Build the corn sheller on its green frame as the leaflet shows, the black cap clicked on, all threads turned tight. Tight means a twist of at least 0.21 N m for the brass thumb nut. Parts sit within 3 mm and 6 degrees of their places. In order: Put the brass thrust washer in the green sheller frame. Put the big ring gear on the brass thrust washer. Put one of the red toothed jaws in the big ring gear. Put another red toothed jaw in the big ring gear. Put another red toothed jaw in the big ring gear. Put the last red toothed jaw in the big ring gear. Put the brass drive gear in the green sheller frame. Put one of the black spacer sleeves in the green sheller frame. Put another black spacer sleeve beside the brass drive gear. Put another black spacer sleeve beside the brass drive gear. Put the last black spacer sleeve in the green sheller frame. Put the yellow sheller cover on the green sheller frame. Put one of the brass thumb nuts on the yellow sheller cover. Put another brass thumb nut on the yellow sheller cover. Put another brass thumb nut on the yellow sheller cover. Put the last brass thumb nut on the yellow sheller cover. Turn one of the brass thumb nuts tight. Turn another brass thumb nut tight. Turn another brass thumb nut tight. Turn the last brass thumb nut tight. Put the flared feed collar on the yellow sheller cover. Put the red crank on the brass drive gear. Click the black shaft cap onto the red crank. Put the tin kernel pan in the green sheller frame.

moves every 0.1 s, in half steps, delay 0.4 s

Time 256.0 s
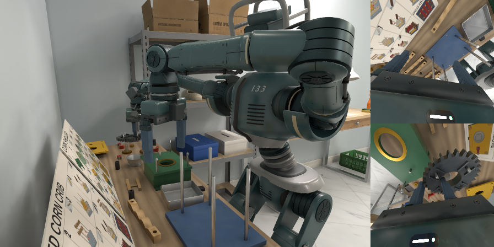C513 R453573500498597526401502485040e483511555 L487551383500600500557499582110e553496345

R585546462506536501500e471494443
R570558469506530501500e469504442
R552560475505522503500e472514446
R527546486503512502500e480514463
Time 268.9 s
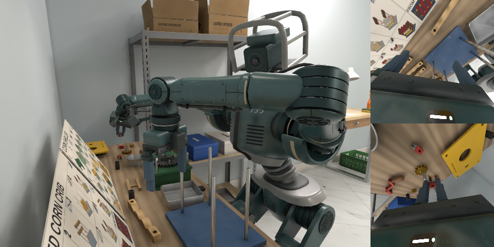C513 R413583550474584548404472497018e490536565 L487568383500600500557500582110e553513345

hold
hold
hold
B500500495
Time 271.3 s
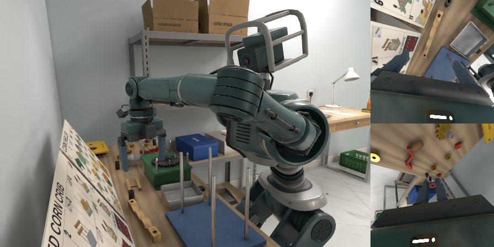C513 R443577568488584552405475519018e513533580 L469568408500600500576500565110e522513355

R541504403500476488500
R541504403501478491500
R541504403501476491500e463472460
R543504404500476488500e464458451
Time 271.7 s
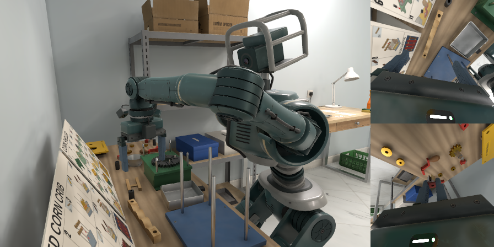C513 R451578549485585550402482502018e510531578 L469568408500600500576500565110e522513355

R541504403500476488500e463452441
R540504405501476491500e464452432
R540504405501476491500e463462429
R541506408501478491500
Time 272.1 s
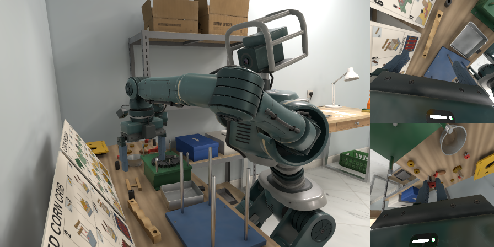C513 R460579528482586548402489484018e503526570 L469568408500600500576500565110e522513355

R535516418501480491500
R525524438501484494500
R513526466
R504524489498498499500
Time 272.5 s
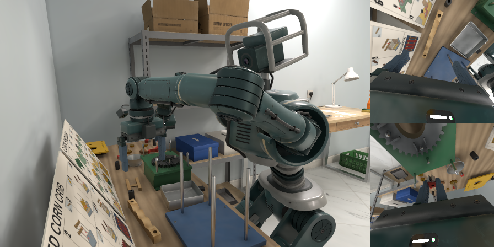C513 R469580507480587546406496466018e495516556 L469568408500600500576500565110e522513355

R500514500
hold
hold
hold
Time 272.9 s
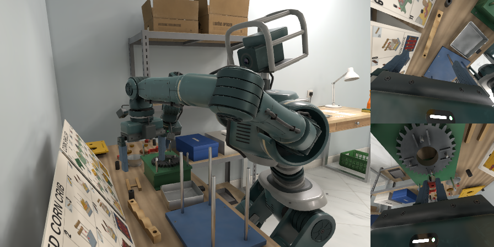C513 R474585495479587545409500458018e488516544 L469568408500600500576500565110e522513355

hold
R498502499501500498500
R497508498
R497512498
R498514499
R500516500
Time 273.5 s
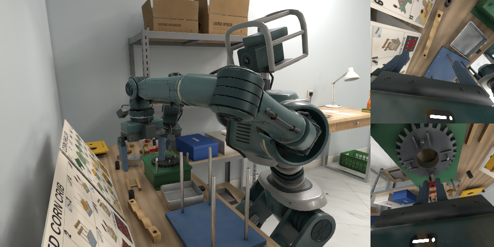C513 R474586496479587544409500457018e487517544 L469568408500600500576500565110e522513355

R500516500
hold
hold
R500500500
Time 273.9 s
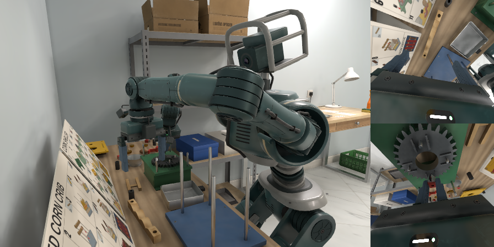C513 R474588495480587544409501458018e487518543 L469568408500600500576500565110e522513355

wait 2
R500504500
R500508500
R500510500500498500500
R500508500500498500510
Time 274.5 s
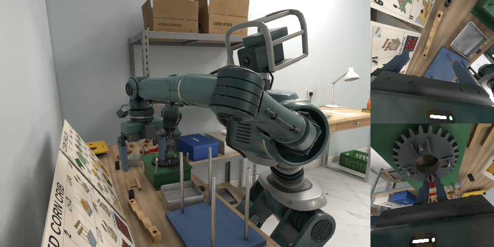C513 R474590495480587544409501458018e486519543 L469568408500600500576500565110e522513355

R500506500
hold
hold
R500494500
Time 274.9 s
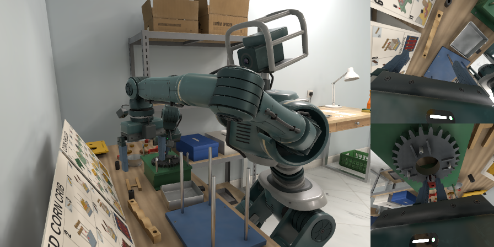C513 R474592495480587544410501457018e486520543 L469568408500600500576500565110e522513355

R500468500e510478506
R492442505498500499500
R470436524495500497500
R446448544490498494500
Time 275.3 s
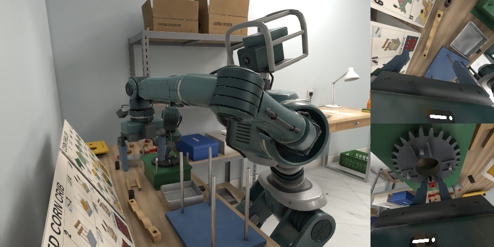C513 R474592495479587544410501457028e485520542 L469568408500600500576500565110e522513355

R430464559488496493500
R423474563486496492500
R420482564486496492500
R420490564486496492500
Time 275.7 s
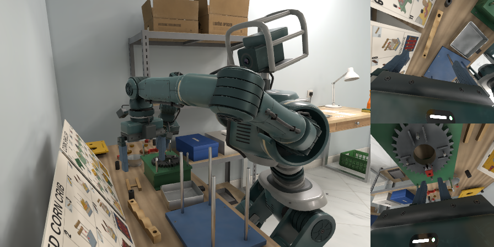C513 R471582497480588543410501457028e489516547 L469568408500600501576499565110e522513355

R419496566486496492500e513514524
R420500564488494493500
R420510564488494493500
R421522562486496492500
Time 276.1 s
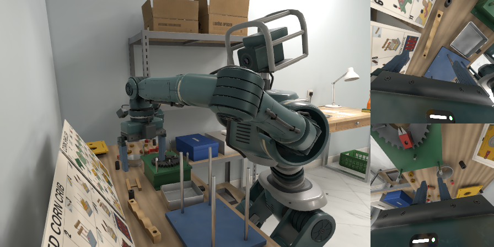C513 R455576511485593532411502454028e496520560 L469568408500600500576500565110e522513355

R423538559484496493500
R429552553485494494500
R436564548485494494500
R439572543485494494500
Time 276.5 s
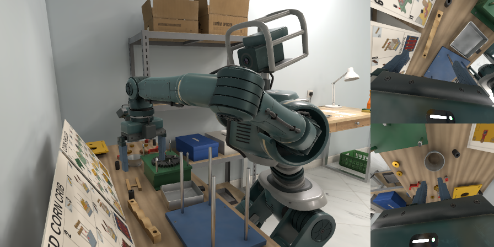C513 R437576525491597522413503451028e498524564 L469568408500600500576500565110e522513355

R445570537487496495500
R453564532489496496500
R466546522492496498500
R480526509
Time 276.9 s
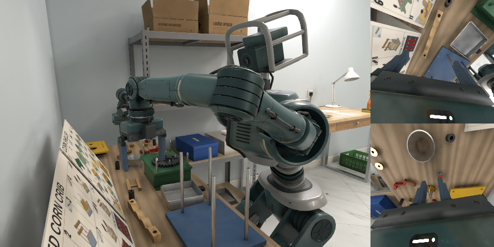C513 R422587538497599510415502448028e493531561 L469568408500600500576500565110e522513355

R492510502
R498504499500500500500
hold
hold
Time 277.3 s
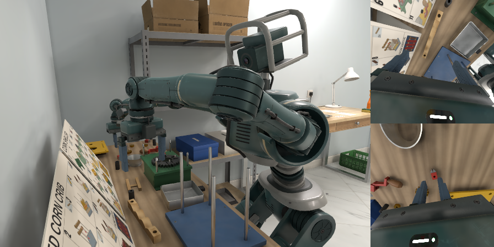C513 R412600546501600501416501445028e486539553 L469568408500600500576500565110e522513355

hold
hold
R498520499499502502500
R498538499
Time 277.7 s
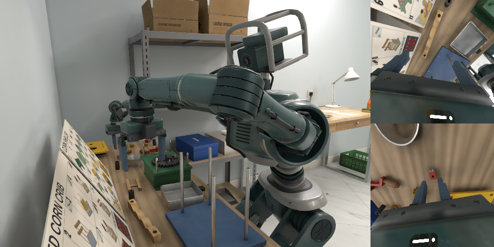C513 R411602546501600500416501445028e485540551 L469568408500600500576500565110e522513355

R500546500498502499500
R498544499
R498536499
R500526500
R500512500
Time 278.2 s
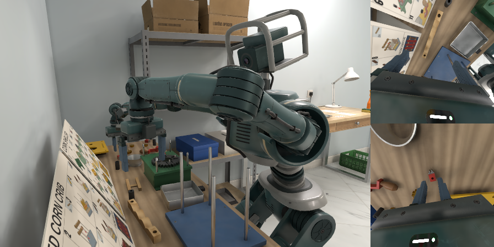C513 R411606546500600500416500446028e485542552 L469568408500600500576500565110e522513355

R500504500
hold
R502500501500500500472
hold
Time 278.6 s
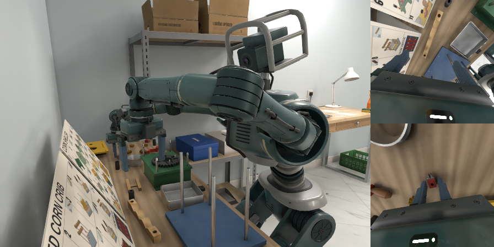C513 R411613546501600499416500446028e484546550 L469568408500600500576500565110e522513355

hold
hold
hold
hold
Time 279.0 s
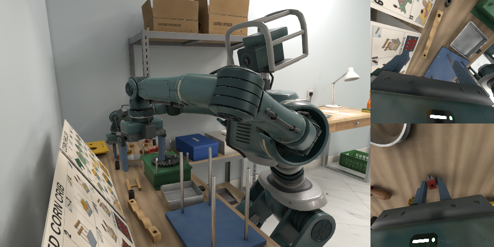C513 R411614546501600499416500446022e484546550 L469568408500600500576500565110e522513355

R501470498500498500500
R504442493500494500500
R518428481500484500500
R531428467500472500500e522454534
R536430463500466500500e524454530
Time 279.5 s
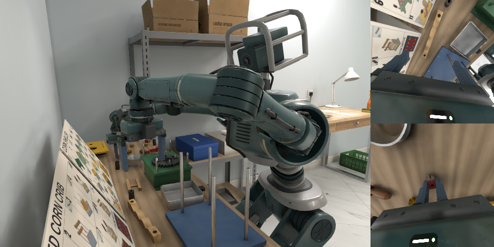C513 R411614546501600499416500446017e484546550 L469568408500600500576500565110e522513355

R538430460501464498500
R538434460501464498500
R539436458500464500500
R542444457500464500500
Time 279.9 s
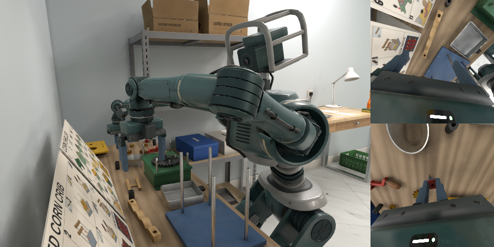C513 R415598541500600500425500434017e488538556 L469569408500600500576499565110e522513355

R544452454501466498500
R546462450499466497500
R550470448498464499500
R552480445500466500500
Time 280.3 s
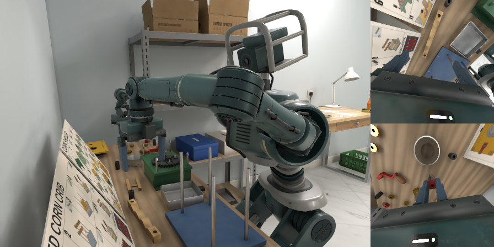C513 R424583532500600500446500416017e492531561 L469568408500600500576499565110e522513355

R554488441501466498500
R556494438501464498500
R558500437500464500500e501490498
R558504437498464499500e499490495
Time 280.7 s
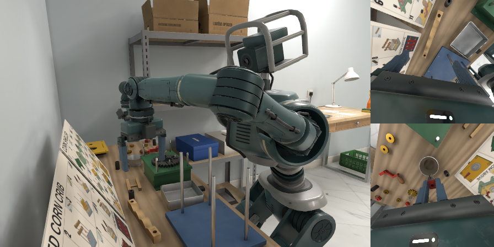C513 R434576521500600500470500405017e495527563 L469568408500600500576499565110e522513355

R559506435498464499500e494494490
R558510437500466500500e490496485
R557514439501466498500e486496480
R557518439501464498500e482498475
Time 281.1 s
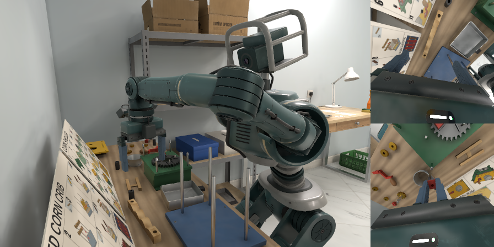C513 R446575507500600501497501400017e496526563 L469568408500600500576500565110e522513355

R555522439498464499500e482500475
R548528447498470499500
R539534458500478500500
R520532477500488500500
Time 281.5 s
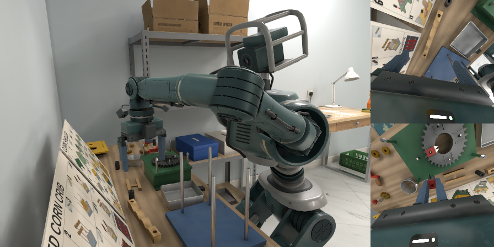C513 R459577493500600502524501403017e494524560 L469568408500600500576500565110e522513355

R506524494
R500514500
hold
hold
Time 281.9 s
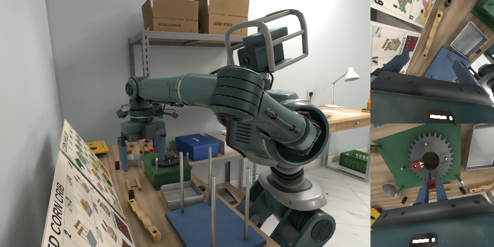C513 R469584483500600502543501410017e490525555 L469568408500600500576500565110e522513355

hold
hold
R500502500498500499500
R500508500
R499512502
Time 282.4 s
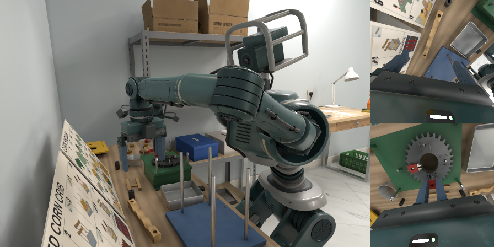C513 R469587483500600501544501410017e489527554 L469568408500600500576500565110e522513355

R500514500
R500516500
R500516500
hold
hold
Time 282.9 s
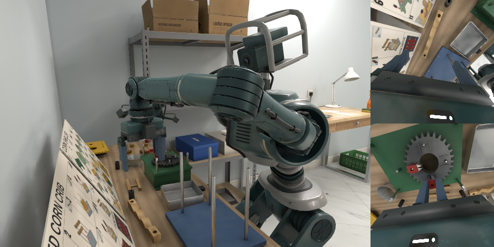C513 R469588483501600500544500410017e489528555 L469568408500600500576500565110e522513355

hold
R498504499
R498508499
R498510499
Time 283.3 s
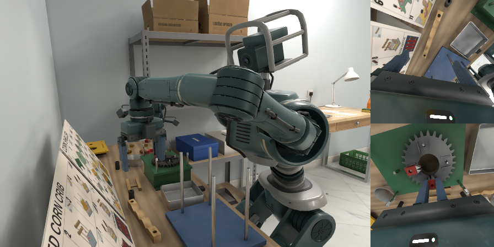C513 R469591483501600500544500410017e489529555 L469568408500600500576500565110e522513355

R498510499500500500510
hold
R500502500
hold
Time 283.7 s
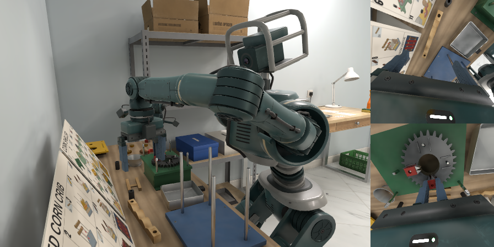C513 R469592483501600501544500410017e489529554 L469568408500600500576500565110e522513355

R502496501
R501468503500502500500
R499440506500506500500e511470504
R496432519500520500500
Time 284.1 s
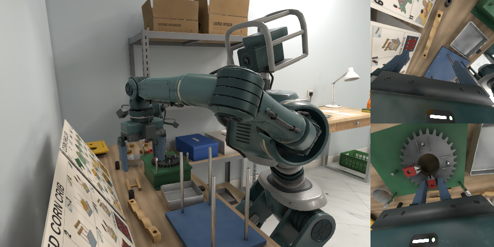C513 R469593483501600501544500410027e488530554 L469568408500600500576500565110e522513355

R492440533500532500500
R489448538499536502500
R489452538499538502500
R491458539502538501500
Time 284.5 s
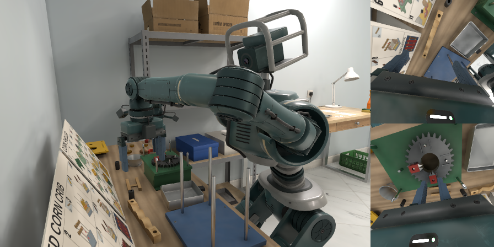C513 R469584484501600500540500408027e490527555 L469569408500600500576499565110e522513355

R491460543502538501500
R490466545499538502500
R489472547499538502500
R488480548499538502500e527496525
